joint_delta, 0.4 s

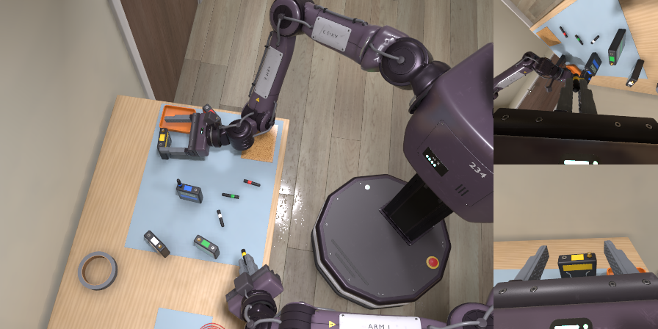R joints 53 74 -109 94 56 -57 -99, 535 -549 110, 75 -64 -17, -65 -76 1, 83. L joints 100 6 -115 54 -31 62 -90, 576 -116 242, -30 -71 -64, 91 -3 -41, 8. Torso joints 721. Camera 686 40 1302, -22 -30 -93, -81 58 0

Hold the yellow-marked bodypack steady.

R466441506399468517570500 L500501501502500499500492
